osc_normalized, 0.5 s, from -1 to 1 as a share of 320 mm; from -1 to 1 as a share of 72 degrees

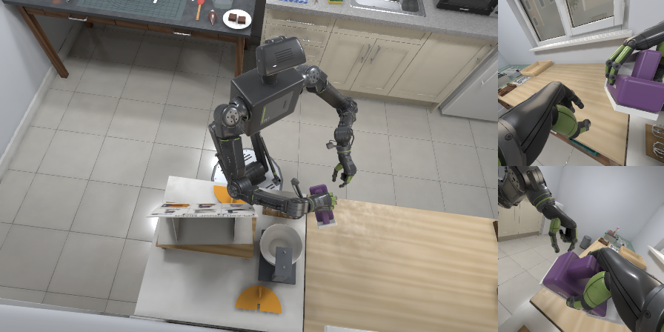R 519 -30 1016, -12 41 -91, 41 85 33, 70, tips 15 3 124, 20 88 126, 4 88 125, -13 88 122, -28 86 109. L 497 99 1000, 20 -41 -89, -98 -3 -21, 14, tips 15 -26 124, 15 -67 125, 6 -43 74, -10 -40 66, -21 -39 60. Base. Camera 698 -662 2295, -34 32 -89, 57 82 8

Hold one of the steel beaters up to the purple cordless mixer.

[0.254, -0.107, 0.072, -0.282, -0.181, 0.066, -0.14, 0.000, 0.000, 0.000, 0.000, 0.000, 0.000, 0.000, 0.000, 0.000, 0.000, 0.000, 0.000, 0.000, 0.000, 0.000, -0.136, -0.279, -0.220, 0.269, -0.030, -0.235, 0.70, 0.000, 0.000, 0.000, 0.000, 0.000, 0.000, 0.000, 0.000, 0.000, 0.000, 0.000, 0.000, 0.000, 0.000, 0.000, 0.000, 0.000, 0.000]
